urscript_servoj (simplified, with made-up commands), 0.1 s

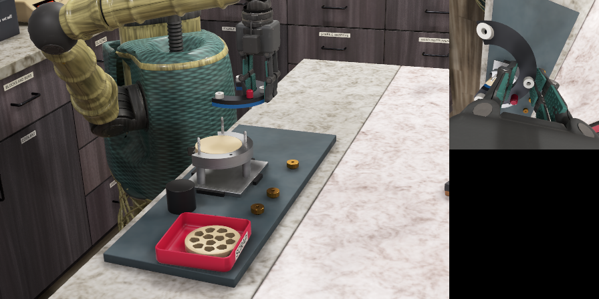R joints 135 21 75 81 131 100 -79, 701 3 1200, -1 1 -100, 68 73 0, 35. Torso joints 430. Camera 2058 -535 1700, -87 29 -40, 34 94 -5
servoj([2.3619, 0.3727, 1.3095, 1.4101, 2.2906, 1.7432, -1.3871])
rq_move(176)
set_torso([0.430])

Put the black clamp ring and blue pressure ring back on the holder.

servoj([2.3449, 0.3856, 1.2963, 1.3650, 2.2616, 1.7624, -1.4437])
rq_move(255)
